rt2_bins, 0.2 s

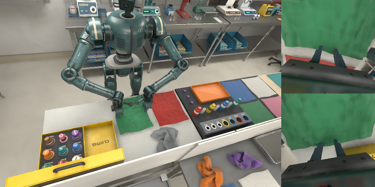R 432 -148 33, -1 0 -100, 100 -1 -1, 37. L 428 60 34, -1 2 -100, -100 1 1, 37. Base. Camera 961 -267 961, -57 28 -77, 30 94 13

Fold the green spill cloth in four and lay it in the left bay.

0 129 128 123 128 128 128 169 128 128 122 128 128 128 169 128 128 128
